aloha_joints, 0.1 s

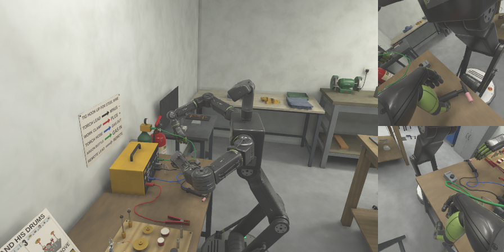R joints 107 48 -124 82 -53 88 94, 416 -322 116, -19 -37 -91, -47 85 -25, 15, tips 17 26 107, 17 69 108, 6 43 74, -10 40 66, -21 39 60. L joints 84 58 -97 120 119 -67 -54, 287 152 100, -20 7 -98, 35 94 0, 51, tips 15 -14 125, 21 -80 126, 4 -79 125, -13 -80 122, -27 -82 109. Torso joints 457. Base. Camera 177 1378 947, 11 -92 -38, -99 -13 1
[1.468, 1.021, -1.685, 2.100, 2.072, -1.167, -0.951, 0.53, 0.015, -0.014, 0.125, 0.021, -0.080, 0.126, 0.004, -0.079, 0.125, -0.013, -0.080, 0.122, -0.027, -0.082, 0.109, 1.862, 0.843, -2.167, 1.436, -0.917, 1.543, 1.638, 0.16, 0.017, 0.026, 0.107, 0.017, 0.069, 0.108, 0.006, 0.043, 0.074, -0.010, 0.040, 0.066, -0.021, 0.039, 0.060, 0.457, 0.000, 0.000, 0.000]

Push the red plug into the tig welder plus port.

[1.541, 1.147, -1.665, 2.165, 2.108, -1.148, -0.825, 0.53, 0.015, -0.014, 0.125, 0.021, -0.080, 0.126, 0.004, -0.079, 0.125, -0.013, -0.080, 0.122, -0.028, -0.081, 0.109, 1.860, 0.842, -2.167, 1.435, -0.918, 1.541, 1.637, 0.16, 0.017, 0.025, 0.106, 0.017, 0.069, 0.108, 0.006, 0.043, 0.074, -0.010, 0.040, 0.066, -0.021, 0.039, 0.060, 0.458, 0.000, 0.000, 0.000]
